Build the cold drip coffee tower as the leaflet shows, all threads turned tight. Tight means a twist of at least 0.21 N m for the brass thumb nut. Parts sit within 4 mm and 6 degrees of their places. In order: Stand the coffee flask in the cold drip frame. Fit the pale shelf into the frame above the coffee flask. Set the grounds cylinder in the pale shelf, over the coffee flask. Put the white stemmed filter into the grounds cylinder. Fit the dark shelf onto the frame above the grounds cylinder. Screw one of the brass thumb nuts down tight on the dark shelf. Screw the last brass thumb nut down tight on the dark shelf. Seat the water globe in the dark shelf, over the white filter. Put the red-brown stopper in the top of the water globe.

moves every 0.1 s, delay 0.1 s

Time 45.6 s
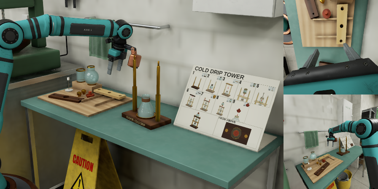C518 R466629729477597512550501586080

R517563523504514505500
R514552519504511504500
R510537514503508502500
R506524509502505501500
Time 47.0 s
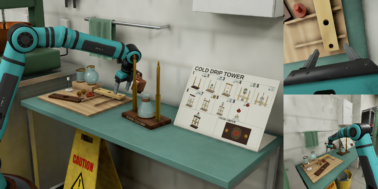C518 R474657738474594522565501576080

R500520499
R499515500
R499507500
hold
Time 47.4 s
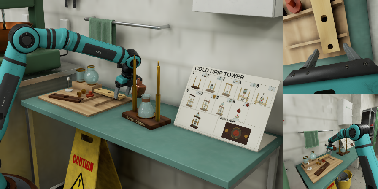C518 R474663738474594522566500576080

hold
R499499499500500500460
R499499499500500500460
R499499500500500500460
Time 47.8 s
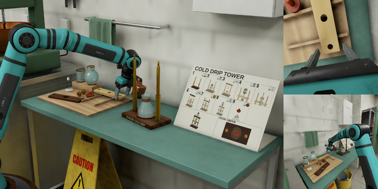C518 R474664738474594522566500576063

R499499500500500500460
R499498500500500500490
R499495500500500500490
R499491500500500500490
R499482500
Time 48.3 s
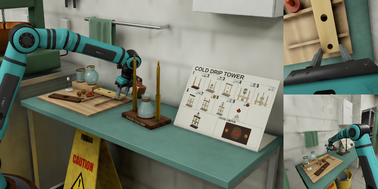C518 R474664738474594522566501576053

R499475500
R499471500
R499472500
R499478500
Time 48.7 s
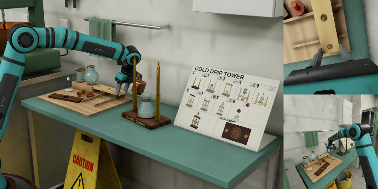C518 R474657738474594522565501576053

R499484500
hold
hold
hold
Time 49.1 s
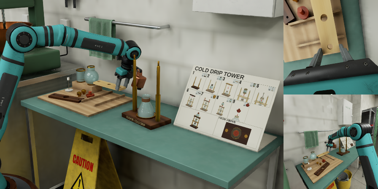C518 R474652738474594522566501576053

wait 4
R499499499
hold
hold
R496495496501496500500
R493491492501491500500
R485484483501481500500
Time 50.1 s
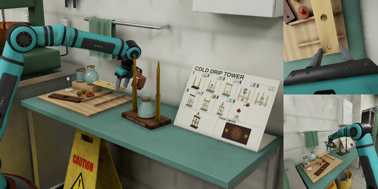C518 R473651738474594522564500577053

R478478476500472500500
R471471468500463500500
R468466462500457500500
R469462460500454501500
